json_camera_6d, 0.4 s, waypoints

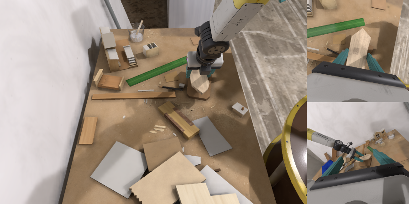R 402 -364 848, -90 43 -3, -24 -44 86, 110. L 168 -106 926, 1 27 96, 100 -4 0, 67. Camera 714, -3 -64 -77
{"right": {"position": [0.402, -0.364, 0.848], "rotation": [-0.357, -0.787, -0.503, -0.240, -0.444, 0.864], "gripper": 0.110}, "left": {"position": [0.168, -0.106, 0.926], "rotation": [-0.040, -0.963, 0.267, 0.999, -0.041, 0.002], "gripper": 0.067}}

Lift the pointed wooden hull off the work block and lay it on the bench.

{"right": {"position": [0.402, -0.364, 0.848], "rotation": [-0.358, -0.786, -0.504, -0.239, -0.444, 0.863], "gripper": 0.110}, "left": {"position": [0.168, -0.112, 0.918], "rotation": [-0.051, -0.964, 0.259, 0.999, -0.052, 0.003], "gripper": 0.057}}
